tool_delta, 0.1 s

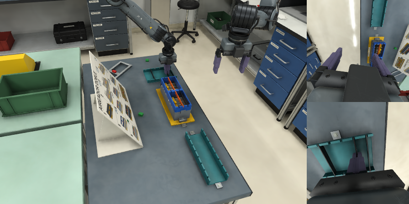R 91 758 1112, 0 100 0, 97 0 25, 2. L 301 477 721, 0 100 0, -100 0 -5, 94. Base. Camera 1631, 1 67 74, 100 -1 0

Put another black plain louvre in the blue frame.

R499499496500500500498 L500500500 B500500500
